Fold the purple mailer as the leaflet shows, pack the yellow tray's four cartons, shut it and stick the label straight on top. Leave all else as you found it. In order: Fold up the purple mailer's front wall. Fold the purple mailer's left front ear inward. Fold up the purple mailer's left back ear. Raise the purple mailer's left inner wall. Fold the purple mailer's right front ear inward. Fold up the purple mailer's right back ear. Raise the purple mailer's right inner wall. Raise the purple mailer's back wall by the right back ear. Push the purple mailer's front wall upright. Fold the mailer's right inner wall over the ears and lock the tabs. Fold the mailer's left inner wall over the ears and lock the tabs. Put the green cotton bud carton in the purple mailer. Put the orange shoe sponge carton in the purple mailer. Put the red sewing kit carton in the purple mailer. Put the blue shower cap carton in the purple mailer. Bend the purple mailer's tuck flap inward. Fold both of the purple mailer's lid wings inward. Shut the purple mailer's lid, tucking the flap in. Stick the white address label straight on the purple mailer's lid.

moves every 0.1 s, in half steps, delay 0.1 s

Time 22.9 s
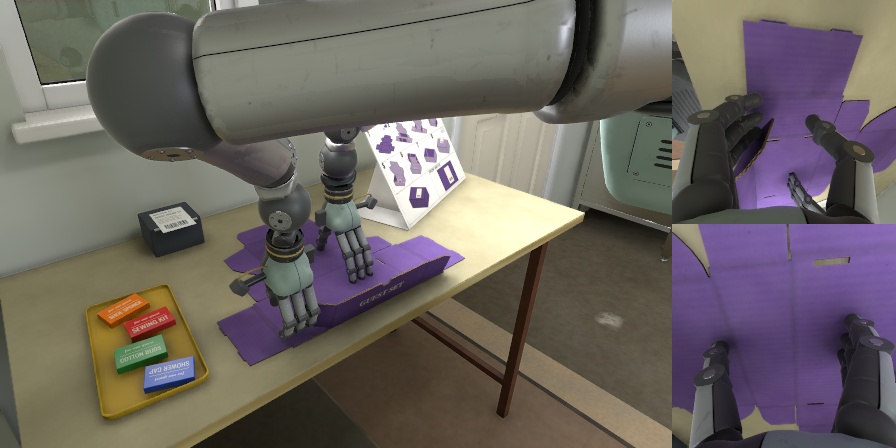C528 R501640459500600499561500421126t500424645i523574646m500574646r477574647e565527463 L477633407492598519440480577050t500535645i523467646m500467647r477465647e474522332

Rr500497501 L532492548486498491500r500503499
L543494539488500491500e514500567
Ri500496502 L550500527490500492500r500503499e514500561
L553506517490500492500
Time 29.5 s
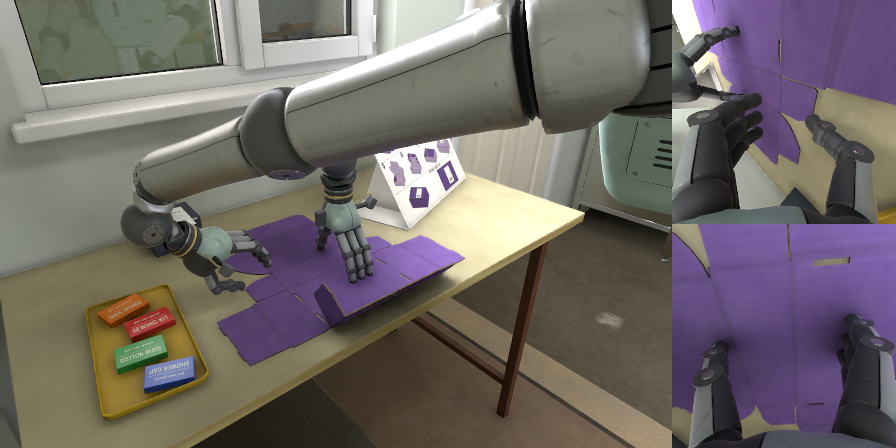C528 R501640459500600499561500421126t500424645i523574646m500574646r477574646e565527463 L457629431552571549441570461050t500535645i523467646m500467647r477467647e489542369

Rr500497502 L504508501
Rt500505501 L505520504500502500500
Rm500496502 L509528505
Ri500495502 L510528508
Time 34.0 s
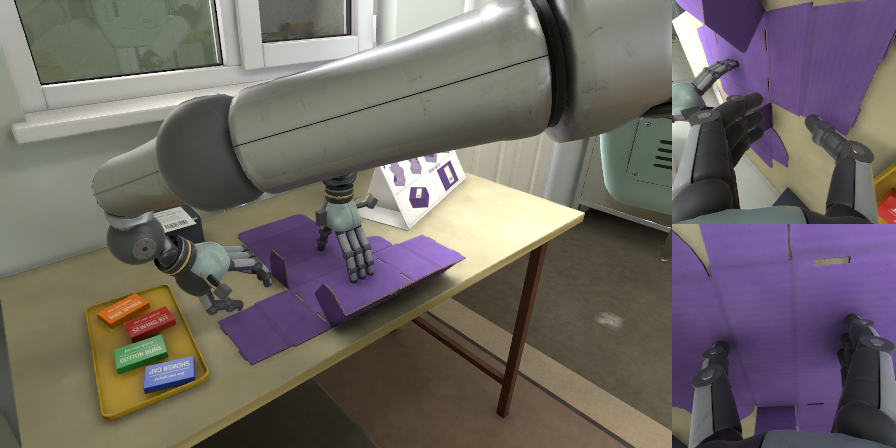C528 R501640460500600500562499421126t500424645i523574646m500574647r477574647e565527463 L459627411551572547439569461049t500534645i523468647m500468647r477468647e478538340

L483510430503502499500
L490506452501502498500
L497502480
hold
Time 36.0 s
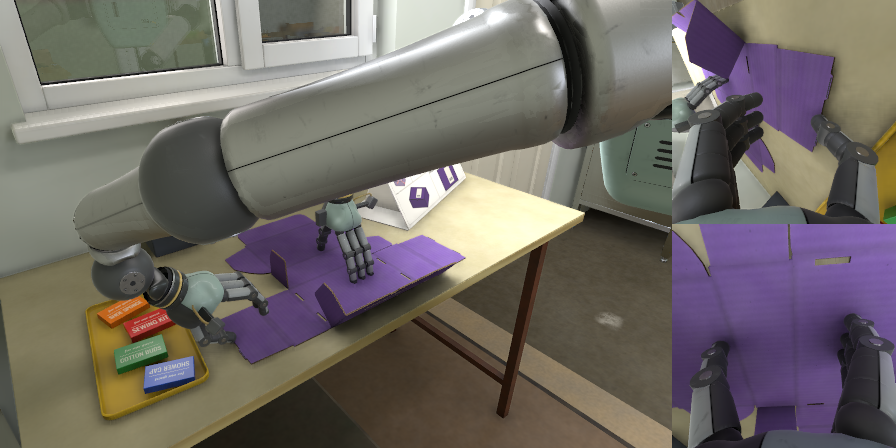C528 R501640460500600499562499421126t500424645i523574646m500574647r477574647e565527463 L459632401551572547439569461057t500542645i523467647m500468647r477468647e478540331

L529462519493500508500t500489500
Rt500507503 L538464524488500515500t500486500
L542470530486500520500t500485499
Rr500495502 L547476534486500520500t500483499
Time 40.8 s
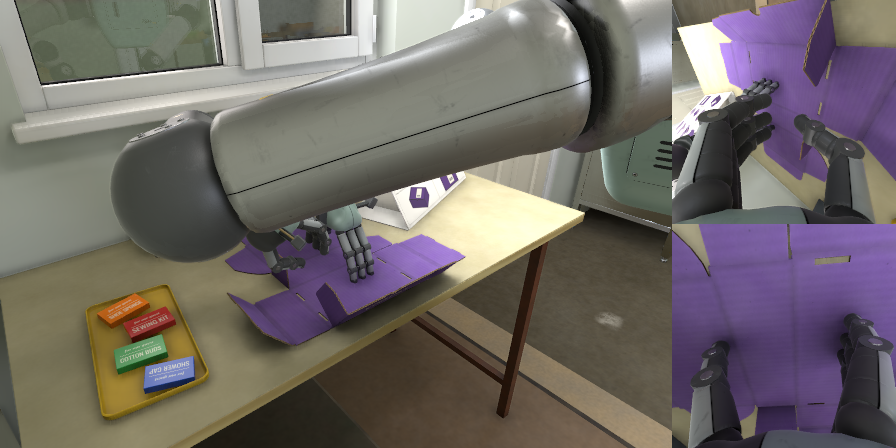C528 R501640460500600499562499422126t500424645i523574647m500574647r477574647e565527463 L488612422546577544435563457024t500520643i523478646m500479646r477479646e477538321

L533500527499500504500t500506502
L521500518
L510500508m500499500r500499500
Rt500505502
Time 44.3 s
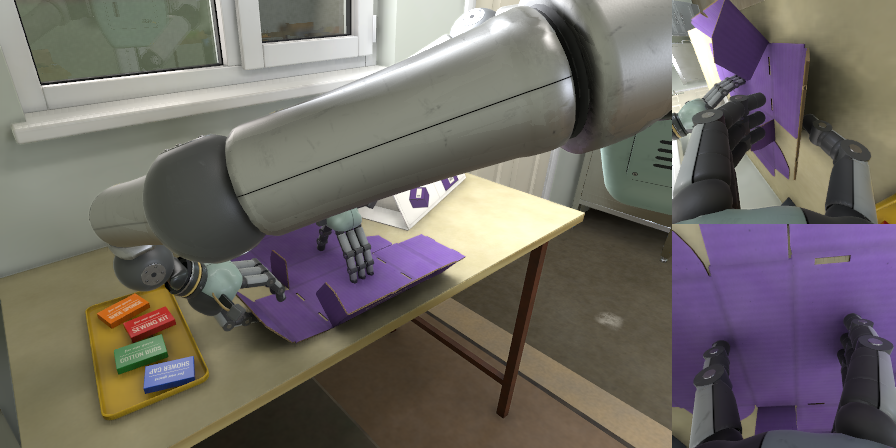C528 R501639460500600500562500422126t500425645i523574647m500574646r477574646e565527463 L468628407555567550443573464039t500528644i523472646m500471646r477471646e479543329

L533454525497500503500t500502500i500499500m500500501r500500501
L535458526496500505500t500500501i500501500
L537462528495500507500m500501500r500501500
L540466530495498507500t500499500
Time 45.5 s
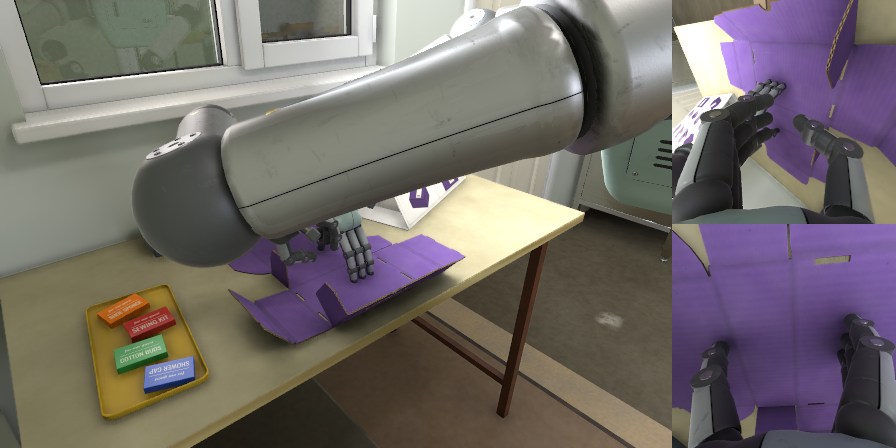C528 R501640460500600499562499422126t500424645i523574646m500574646r477574646e565527463 L492612427545578543434561456021t500519643i523480646m500480646r477480646e478542325

L507500505
hold
Rm500497502
Ri500496502 Lt500501500
L491500495
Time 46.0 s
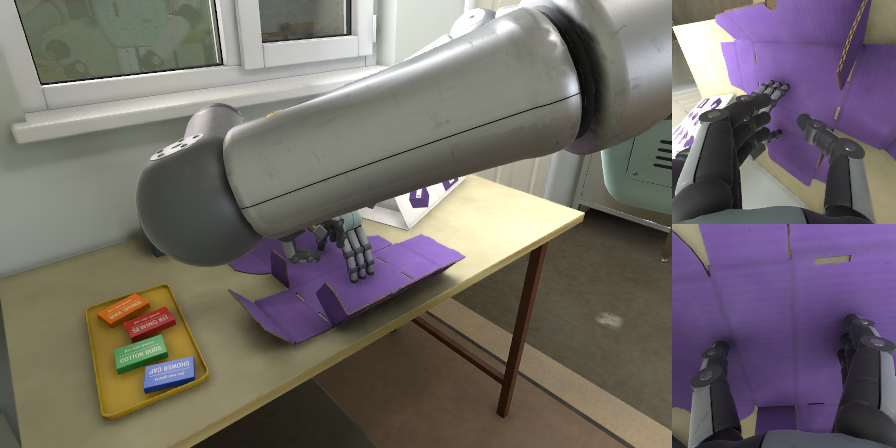C528 R501640460500600499562499422126t500424645i523574646m500574647r477574646e565527463 L493612428544579543434561456030t500525645i523477647m500477647r477477647e479542326

L478502484
Rr500496502 L459504468
Rt500505503 L439504452501500498500e494480476
L424506445
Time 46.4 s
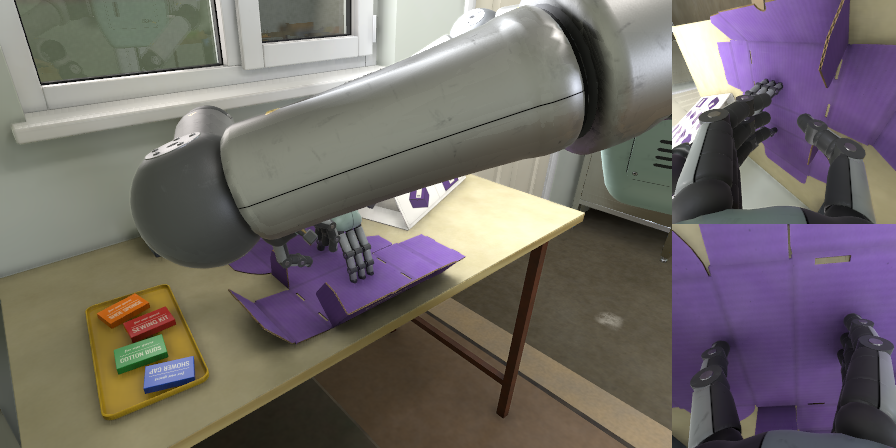C528 R501640460500600499562499422126t500424645i523574647m500574647r477574646e565527463 L488613424544579543434561456031t500525645i523477647m500477647r477477647e478541324

Rm500496501 L419506443
L418510440501500498500
Rt500505502 L421512441
Rm500497501 L432526447t500499500m500501500r500501500
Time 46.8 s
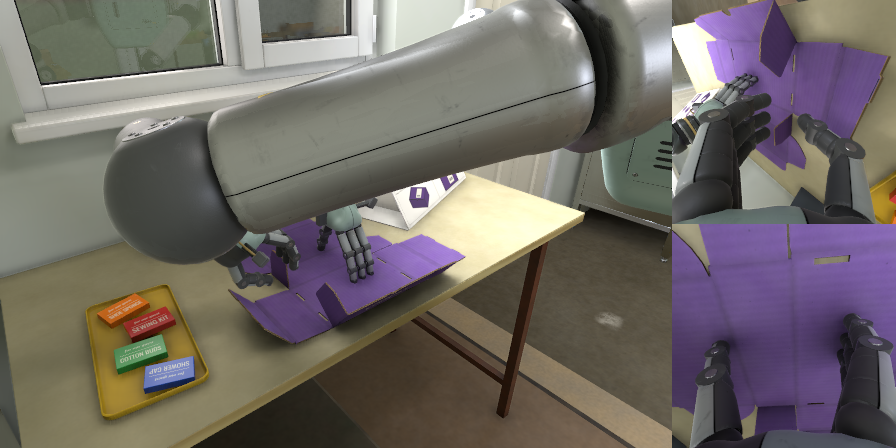C528 R501639460500600500562500422126t500425646i523574647m500574647r477574647e565527463 L471614410545578544435562457031t500525645i523477647m500477647r477477647e477537319

L449544460500500500500
Rt500505501r500497501 L477556481i500501500
L507558505t500494498i500503499m500503499r500503499
Rm500497501 L525550520t500498500i500502500m500502500r500502500
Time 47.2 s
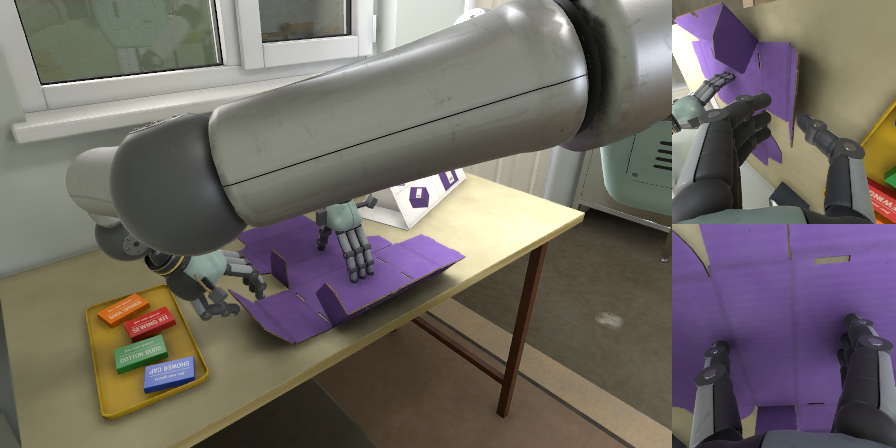C528 R501639460500600500562500422126t500425645i523574647m500574647r477574647e565527464 L460623401546577544435563457029t500524645i523477647m500477647r477477647e477538323

L533546525t500496500i500504500m500504500r500504500
L532528524t500496500i500504500m500505500r500504500
Rt500505502 L527504520502500501500t500498500i500501500m500501500r500501500
L524480517500498500500t500490497i500505499m500505499r500505499
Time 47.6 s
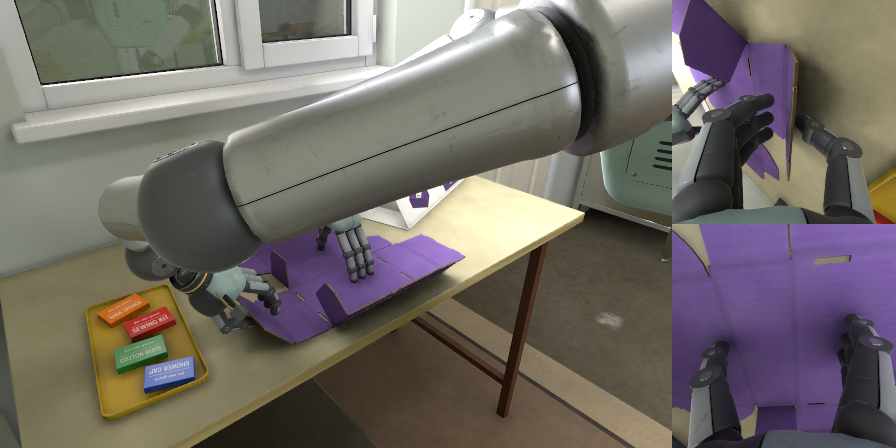C528 R501640460500600499562499422126t500424645i523574647m500574646r477574647e565527463 L466633406546578544435563457022t500520645i523481646m500481647r477481646e479543326

L524462515497498503500t500482493i500509497m500509497r500510497
L527454520492500510500t500477489i500513495m500513495r500513495
L532454522488500515500t500484492i500508497m500508497r500508497
L537456528487498519500t500512505i500495503m500494503r500494503
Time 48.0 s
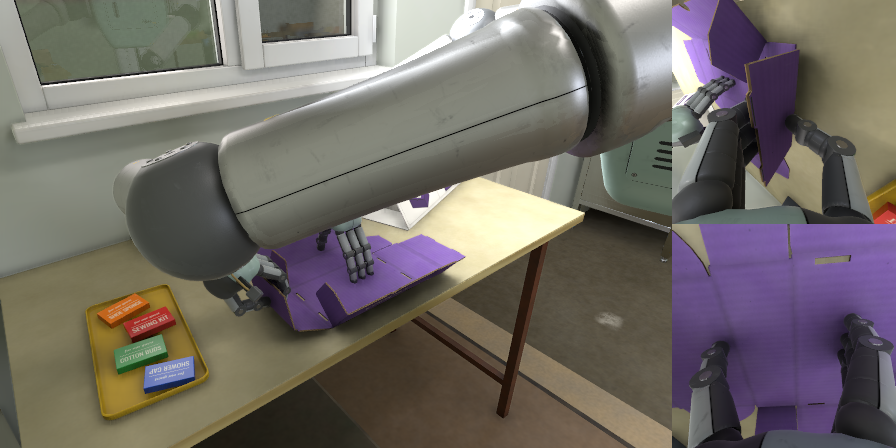C528 R501640460500600500562499422126t500424645i523574647m500574646r477574647e565527463 L470626409543580542433559455001t500507640i523489644m500489644r477489644e479542322

Rr500496501 L538462529486498520500t500515506i500493503m500493503r500493503
L541470532484498522500t500516507i500493503m500493503r500493503
Rt500505503r500496502 L545478535484498522500t500511504i500497501m500498501r500497501e494486545
L546482538483498524500t500506502i500500501r500499500e496486558
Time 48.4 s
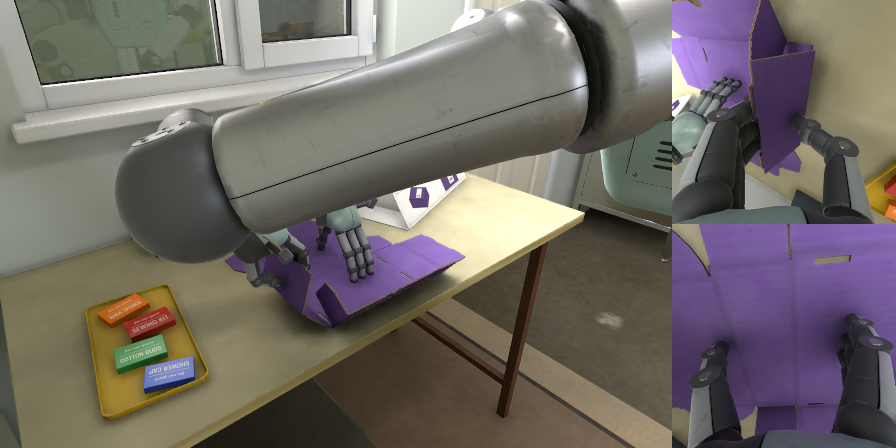C528 R501640460500600500562499422126t500424644i523574647m500574646r477574646e565527463 L478618415529590533426543448018t500519645i523483647m500484647r477484647e477539323

Ri500496501r500496502 L546490536481498523500i500501500r500501500e498484570
L541496532484498520500t500499500e500482570
L532498524488498515500t500496499i500501499e501482556
L520502516493498508500t500494498m500501499r500502499e501488537
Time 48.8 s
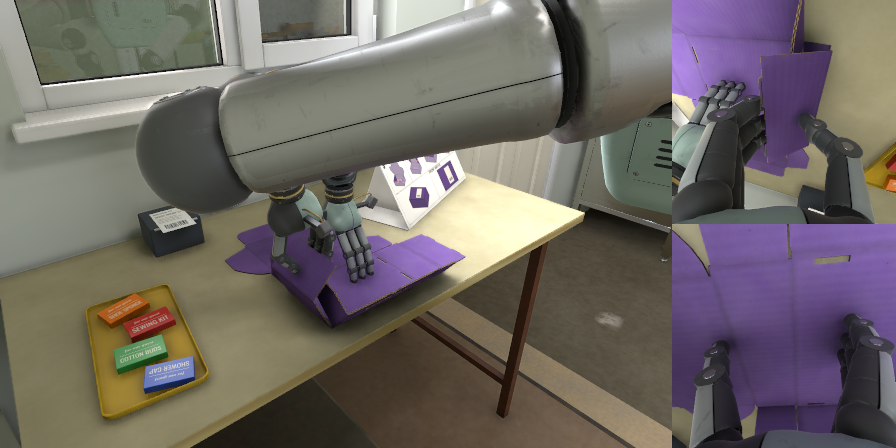C528 R501639460500600500562500422126t500424645i523574646m500574646r477574647e565527463 L487615423513597521422523442025t500526647i523483647m500483647r477483647e477535336

Lt500493498
Lt500492498
Ri500497502 Lt500492498i500502500m500503500r500504499
Lt500491497i500503499m500504499r500505499
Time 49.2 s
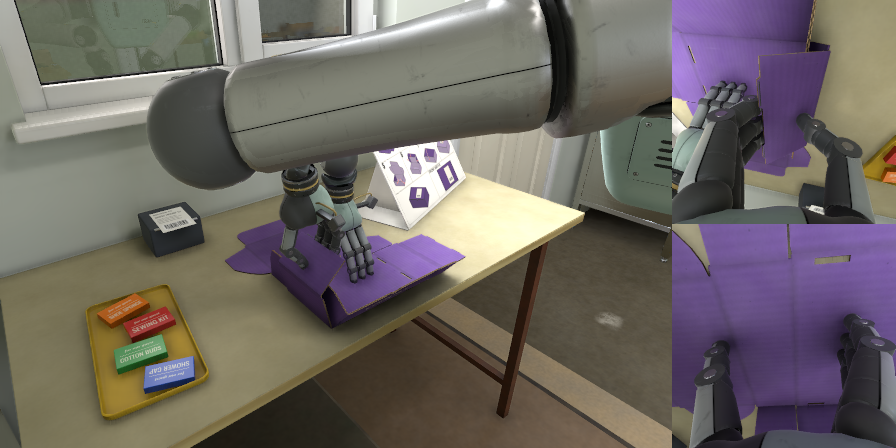C528 R501639460500600500562500422126t500424645i523574646m500574646r477574647e565527463 L490615425509598518422518441022t500523646i523484646m500484647r477483647e477533341

Rt500505501 Li500504499
Lt500494498i500503499m500502499r500503499
L497502497t500498500i500501500m500501500r500501500
L490498492501502496500t500501500i500499500m500499500r500498500e496490488
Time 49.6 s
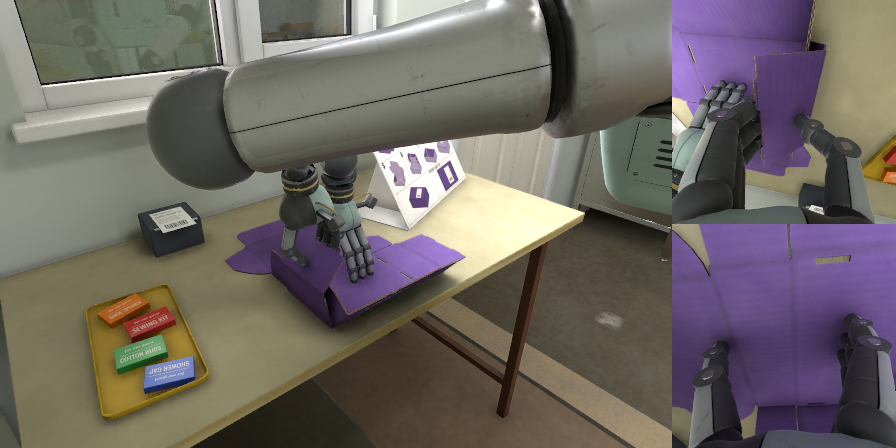C528 R501640460500600500562500422126t500425645i523574647m500574646r477574647e565527463 L490615425509598518422518441017t500521645i523485646m500486646r477485647e477533341

Rm500497502 L480492484504502495500t500502500i500498500m500498500e492478476
Ri500496501r500496501 L470486476505500493500t500501500i500499500m500499500e490468464
R505512493t500504502i500498501m500497501r500498501 L463484472505500493500t500501500i500499500m500499500e492478463
R505502493t500513504i500493502m500493502r500493502 L459486468504500495500t500502500i500498500m500498500r500498500e495486462
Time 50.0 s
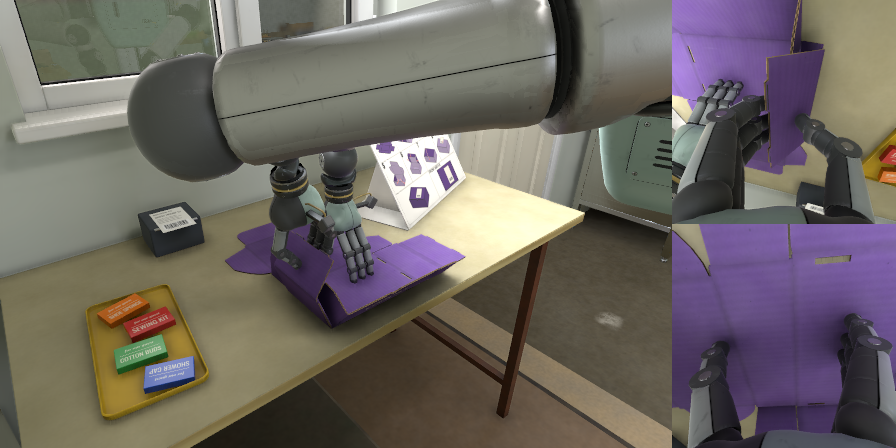C528 R501640460500600499562499422126t500424644i523574647m500574647r477574647e565527463 L486613421512597520422522442020t500522645i523484646m500485646r477483647e475528336

R508486495t500525507i500488504m500488504r500488504 L459486466t500506500i500494500m500494500r500495500
R518468496t500536507i500482505m500482505r500482505 L461482467501500498500t500501500i500497500m500496500r500497500
R534458500499502504500t500531503i500485503m500485503r500485503 L469472474498500499500t500503500i500495500m500494500r500495500e497476484
R548458503 L481466482497500501500t500500499i500498500m500497500r500497500e495462496
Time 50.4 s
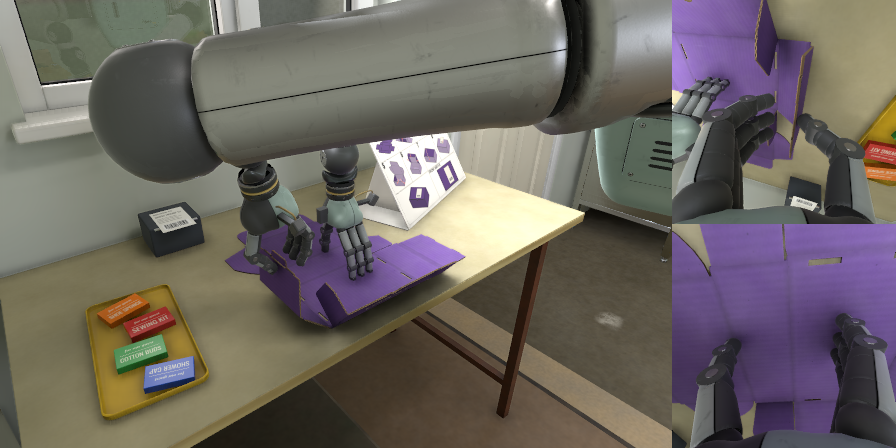C528 R502636459500600500562500422102t500443650i523563650m500563650r477563650e566524467 L476610414514596522422525442027t500526645i523480646m500481646r477480647e474525327

R556462505499500504500t500475493i500514495m500514495r500513495 L489464490497500503500t500504499i500495500m500494500r500495500e493460506
R556462503497500503500t500473494i500513495m500513495r500512495e545466551 L492466493494500504500t500501499i500498500m500498500r500498500e501462509
R554462503497500503500t500480494i500507496m500507496r500507496 L502476501494500504500t500504500i500495500m500495500r500496500e499470519
R554464503497500503500t500498496i500496498m500496498r500496498 L514488509497500503500t500502500i500497500m500498500r500498500e497478525
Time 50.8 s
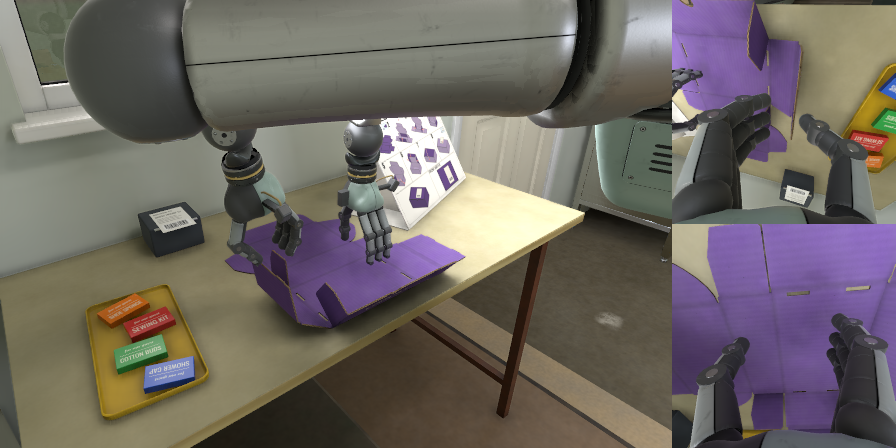C528 R514628460497600498561500421105t500442649i523565649m500565649r477564648e577516480 L472603411513597520422522442034t500528645i523476646m500476646r477476647e473517326

R556470499497500503500t500506498i500492499m500492499r500492499 L524500515495500502500t500505500i500495500m500495500r500495500
R556470497497500503500t500507499i500490500m500490500r500496500 L530506522494500504500t500502500i500498500m500498500r500498500
R557482489t500503500i500496500m500496500r500495500 L533510525496500505500t500505500i500496500m500495500r500495500
R555494478497500503500i500495500m500495500r500495500 L533510525497500503500t500502500i500498500m500498500r500498500e502500541
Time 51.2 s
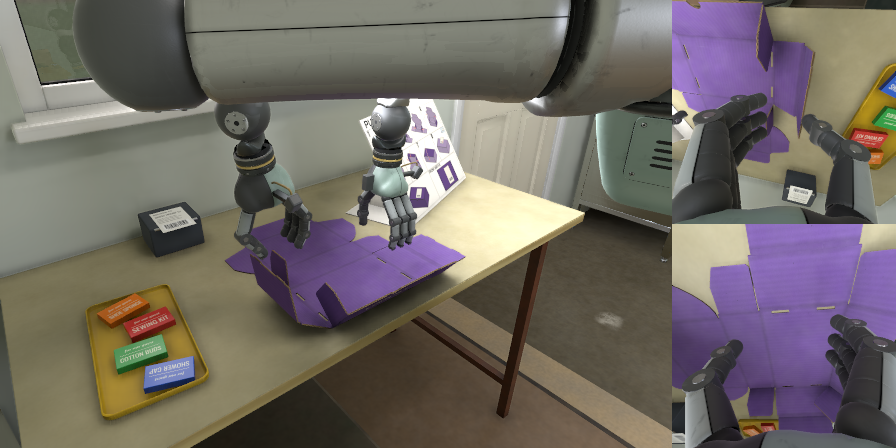C528 R525621460495600496562500421098t500442645i523558647m500558647r477559646e588510489 L476602415511598516421518441041t500531645i523472646m500472646r477472647e473514332

R553502466t500504500i500496500m500496500r500495500 L534510523495500502500t500505500i500495500m500495500r500495500e504496546
R554506462497500503500t500507500i500495500m500495500r500494500 L534510523494500504500t500502500i500498500m500498500r500498500e506500549
R554508462t500509500i500495500m500495500r500495500 L534512523t500505500i500495500m500496500r500495500e506502541
R554508462497500503500t500508500i500495500m500495500r500494500 L534512523497498503500t500502500i500498500m500499500r500498500e508498543
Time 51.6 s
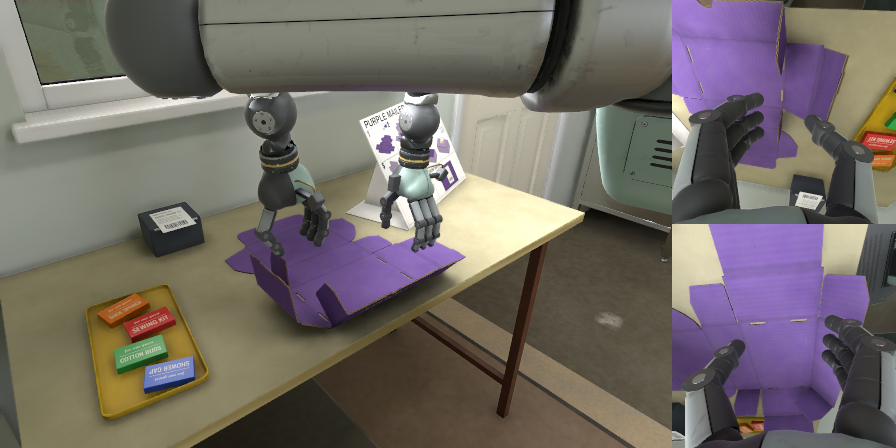C528 R537620454492600494561500421090t500445645i523553647m500553647r477554647e596510494 L483605420508599512421514440048t500534645i523468646m500468646r477468647e474514341

R552508462t500507500i500495500m500495500r500495500 L532510522497498503500t500505500i500495500m500496500r500496500e509494546
R554508462497500503500t500507500i500495500m500495500r500494500 L532512524497500503500t500502500i500499500m500498500r500499500e510502548
R554508462t500506500i500495500m500495500r500495500 L530518522494500504500t500505500i500496500m500495500r500496500
R554508462497500503500t500506500i500495500m500495500r500494500 L529522521t500502500i500499500m500498500r500498500
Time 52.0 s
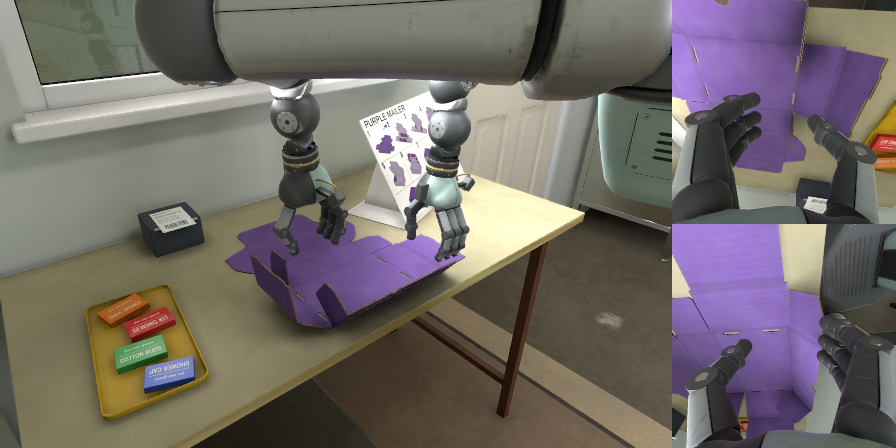C528 R549622446490599492561500421076t500453645i523547647m500547647r477547646e601512497 L490608426506599510421511439055t500538645i523465646m500465646r477465647e476513350

R552506462t500506500i500495500m500495500r500495500 L524522522497500503500t500505500i500495500m500495500r500495500
R555506460499500504500t500507500i500494500m500494500r500495500 L523528519497500503500t500502500i500498500m500499500r500498500
R552506463499500504500t500504500i500495500m500495500r500495500e515516505 L521528518497500503500t500505500i500495500m500496500r500496500
R552508463497500503500t500505500i500495500m500495500r500495500e512514502 L521528518496500505500t500502500i500499500m500499500r500499500
